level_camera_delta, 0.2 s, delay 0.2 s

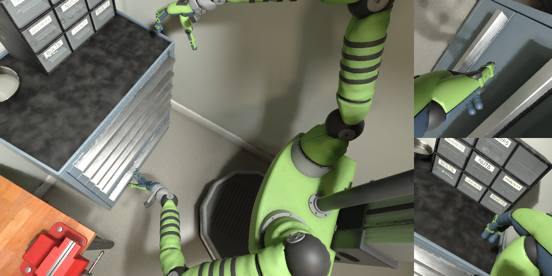R 6 632 659, 0 100 0, -88 0 47, 118, tips 15 -28 141, 23 110 144, 6 110 144. L -149 1184 348, -65 -20 74, 18 -98 -11, 0, tips 73 -112 91, 23 -80 122, 5 -84 129. Camera 1384, 16 90 41, 98 -17 0

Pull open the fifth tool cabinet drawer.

R500500500 L496515505506494494500t500500500i500500500m500500501
